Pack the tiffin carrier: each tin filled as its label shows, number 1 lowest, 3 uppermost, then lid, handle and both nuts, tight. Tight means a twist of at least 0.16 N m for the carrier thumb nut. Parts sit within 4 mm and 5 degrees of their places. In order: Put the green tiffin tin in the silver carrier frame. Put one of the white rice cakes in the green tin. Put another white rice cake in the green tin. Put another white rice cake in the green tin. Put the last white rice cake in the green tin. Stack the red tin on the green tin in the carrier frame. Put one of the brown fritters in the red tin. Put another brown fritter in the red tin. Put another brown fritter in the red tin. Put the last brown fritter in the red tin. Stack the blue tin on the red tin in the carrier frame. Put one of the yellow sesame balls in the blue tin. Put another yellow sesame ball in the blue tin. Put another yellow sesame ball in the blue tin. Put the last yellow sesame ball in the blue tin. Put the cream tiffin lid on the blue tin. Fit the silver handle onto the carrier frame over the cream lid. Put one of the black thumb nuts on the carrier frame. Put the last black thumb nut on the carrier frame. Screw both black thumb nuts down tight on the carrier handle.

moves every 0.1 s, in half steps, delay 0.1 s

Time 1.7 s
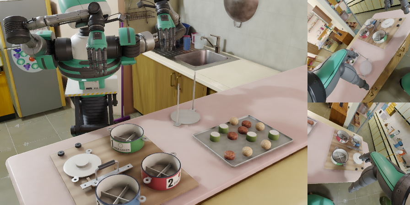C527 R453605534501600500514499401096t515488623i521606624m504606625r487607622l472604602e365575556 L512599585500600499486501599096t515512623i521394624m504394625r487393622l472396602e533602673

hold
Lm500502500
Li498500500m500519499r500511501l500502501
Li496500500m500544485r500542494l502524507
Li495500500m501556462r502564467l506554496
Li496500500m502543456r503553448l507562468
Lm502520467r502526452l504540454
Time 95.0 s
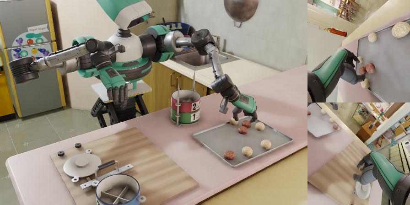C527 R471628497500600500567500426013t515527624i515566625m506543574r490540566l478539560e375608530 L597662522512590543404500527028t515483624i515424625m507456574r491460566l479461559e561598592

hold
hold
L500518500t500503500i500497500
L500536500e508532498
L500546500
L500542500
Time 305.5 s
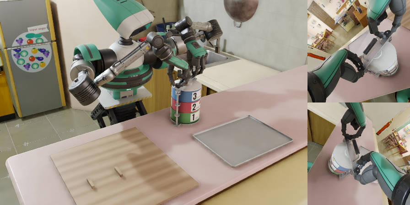C527 R528626541500600500596500528018t515531624i524563625m506565625r489542557l478541552e437622514 L550627574500600500442500582016t516471624i524440625m506439624r490457556l478458551e583601663

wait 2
L499500503500496500500t495479492i498513495m500507497
L499500503500490500500t494484494i498511496m500505498e497490499
Lt494487496i498509497m500504499e495488498
Lt495490497i498508497m500503499
Lt496491498i498507498
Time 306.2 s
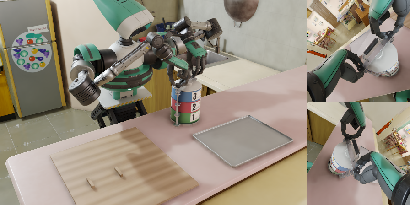C527 R528626540500600500596500528018t515531624i524563625m506565625r490543556l478542551e437623514 L550627574500600500438500579017t514471623i524440625m506438625r490457556l478458551e582600662

L501500502t497492498
Rt499508498i499494499m500494498 Lt497493498m500503499
Rt500518494i498489497m500490496r500499501l501499501 Lt497493498i499507498
R500498500500502500500t502527489i498485495m500485494r500499500
R500498500498514501500i498485494m500485493 Lt497494499m500502500
R500498500497526499500t502525490i498486495m500486494r500501499l500501499
R500498500499528498500t501519494i497489497m500488496e487486498 Li499506498
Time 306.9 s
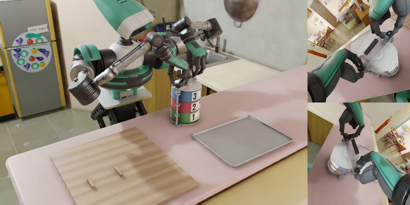C527 R528626541499600500598501521016t515532624i525561625m506564625r490542557l478541552e437622514 L550627574500600500438500579018t514472624i524440625m506438625r490457556l478458551e582600662

R500498500500524500500t502522492i497488496m499487495 Lt498494498m500502499
R500498500500520500500t504525490i497487495m499485493r500500499
R499500498500516500500t505528488i497485494m499483492
R499500498500516500500t507528488i497486495
R499498498500514500500
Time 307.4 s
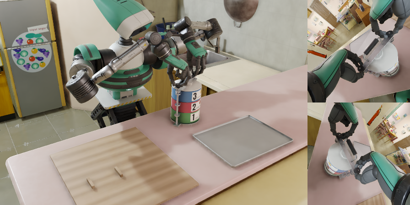C527 R528626541500600500600500502015t512532624i524561625m507564625r490543556l478542551e435620514 L550627574500600500438500579018t515472624i525440625m506438625r490457556l478458551e582600662

R499498498500512500500
R499500498498512501500
R499500498498510501500
R499498498500510500500
R498498496500510500500t508528488
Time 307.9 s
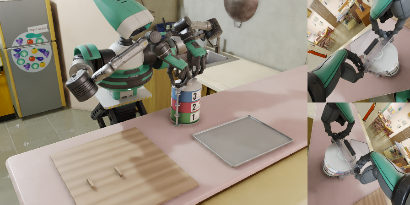C527 R528626541500600500600500491016t512532624i524561625m507564625r490543556l478542551e435618514 L550627574500600500438500579018t515472624i525440625m506438625r490457556l478458551e582600662

R499500498500510500500
R499500498500510500500
R499498498500510500500
R499498498498510501500t509528488 Lt499494499i498507498
R499500498498510501500
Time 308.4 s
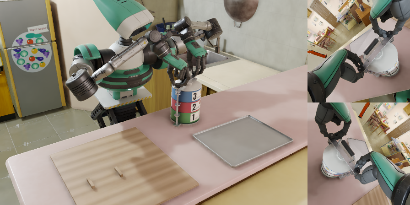C527 R528626541500600500599500483016t513532624i524561625m507564625r490543556l478542551e435618514 L550627574500600500438500579018t515472624i525440625m506438625r490457556l478458551e582600662

R499500498501510502500
R499500498501510502500
R499500498500510500500
R499500498500510500500
R499500498500508500500
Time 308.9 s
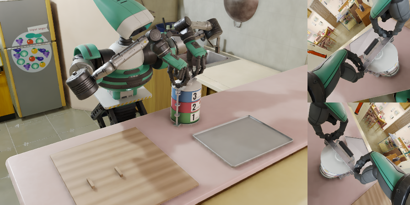C527 R528626541500600500597500474016t514532624i524561625m507564625r490543556l478542551e435616514 L550627574500600500438500579018t515472624i524439626m506438625r490457556l478458551e582600662

R499500498498508501500
hold
hold
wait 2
Rt509528488i497485494m498483492
hold
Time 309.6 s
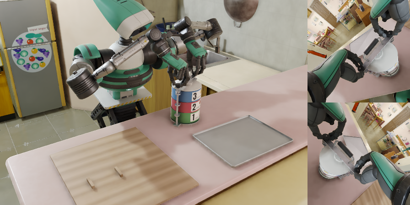C527 R528626541500600500596500472016t514532624i524561625m507564625r490543556l478542551e436616514 L550627574500600500438500579018t515472624i524439626m506438625r490457556l478458551e582600662

hold
Rt504515496i498492498m500492497 Lt499497499i499504499m500501500
Rt499500500i499500500m501501500 Lt500499500i500500501m500501500
Rt499499500i500501500m501502500 Lt500501500i500499500m500499500
Rt500499500i500501500m501502500 Lt500502500i500498500m500498500
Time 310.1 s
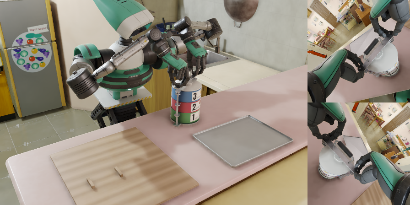C527 R528626541500600500596500471018t514530624i524562626m506565625r490543556l478542551e436616514 L550627574500600500438500579020t516473624i524438626m506438625r490457556l478458551e582600662

Rt500498500i500502500m500502500 Lt499503500i500498499m500497500
Rt500498500i500502500m500502500 Lt499503500i500498500m500497500
Rt500495500i499506499m500504500r500498504l500498503 Li500497500m500497500
Rt501496500i499506499m500502500r500499503l500499503 Lt500499500i500496500m500497500r500501501l500501501
Ri499504500r500498507l501498506 Lt500499500i500495499r500502504l500500503
